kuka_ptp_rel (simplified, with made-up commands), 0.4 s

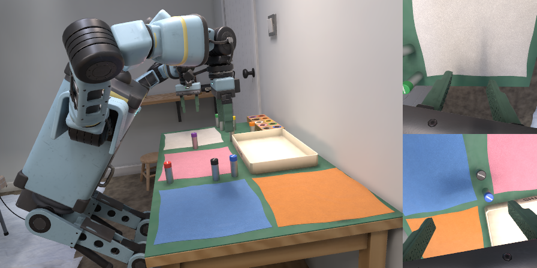R joints 12 130 36 105 126 -86 34, 471 -341 983, 0 0 -100, 0 100 0, 110. L joints 152 60 -95 128 -69 96 -34, 402 251 914, 0 0 -100, -98 21 0, 52. Torso joints 261. Base. Camera 359 -1109 1178, 6 96 -27, 99 -9 -11

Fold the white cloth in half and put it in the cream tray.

R: PTP_REL {A1 -0.06, A2 0.01, A3 0.00, A4 -0.06, A5 -0.01, A6 0.01, A7 -0.04}
L: PTP_REL {A1 -0.61, A2 5.42, A3 -1.05, A4 4.16, A5 -1.75, A6 -0.30, A7 9.46}
